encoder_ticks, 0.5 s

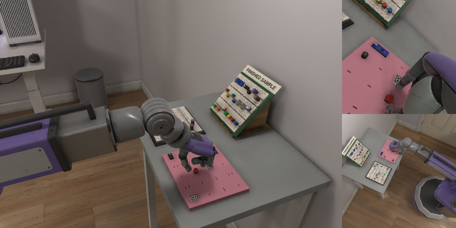R joints -11 96 79 4 -60 -7, 698 154 841, 0 0 -100, 96 29 0, 11, tips 15 26 122, 15 69 123, 6 36 87, -8 31 78, -18 32 70. Torso joints 480. Camera 597 -387 1379, 5 83 -56, 100 -7 -1
1923,3145,79,2096,1370,1969,11,15,26,122,15,69,123,6,36,87,-8,31,78,-18,32,70,480

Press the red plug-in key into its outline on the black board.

1922,3133,78,2096,1383,1969,11,15,26,122,15,69,123,6,36,87,-8,31,77,-18,33,70,480
